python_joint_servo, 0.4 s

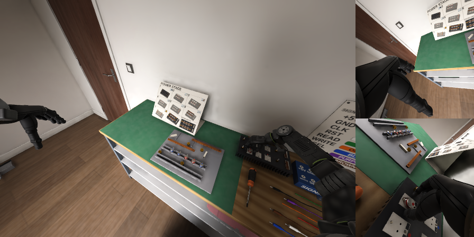R joints 34 60 -36 52 107 -68 -84, 493 -494 64, 0 0 -100, 59 81 0, 19, tips 13 18 105, 13 62 106, 5 36 60, -8 35 52, -18 32 47. L joints 156 85 -129 127 86 -80 42, 425 331 403, 0 0 -100, -100 0 0, 81, tips 13 10 103, 18 -89 104, 3 -90 105, -11 -90 102, -24 -88 86. Torso joints 835. Base. Camera 137 -11 663, 75 -10 -65, -13 -99 0
right.servo_j([0.594, 1.047, -0.626, 0.911, 1.872, -1.192, -1.459])
right.gripper.move(0.019)
right.move_thumb(0.013, 0.018, 0.105)
right.move_index(0.013, 0.062, 0.106)
right.move_middle(0.005, 0.036, 0.060)
right.move_ring(-0.008, 0.035, 0.052)
right.move_little(-0.018, 0.032, 0.047)
left.servo_j([2.719, 1.475, -2.256, 2.217, 1.496, -1.396, 0.732])
left.gripper.move(0.081)
left.move_thumb(0.013, 0.010, 0.103)
left.move_index(0.018, -0.089, 0.104)
left.move_middle(0.003, -0.090, 0.105)
left.move_ring(-0.011, -0.090, 0.102)
left.move_little(-0.024, -0.088, 0.086)
torso.move(0.835)
base.move(0.000, 0.000, 0.000)

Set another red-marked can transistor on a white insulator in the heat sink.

right.servo_j([0.593, 1.067, -0.631, 0.942, 1.880, -1.190, -1.438])
right.move_middle(0.005, 0.036, 0.062)
right.move_ring(-0.008, 0.035, 0.054)
right.move_little(-0.017, 0.032, 0.049)
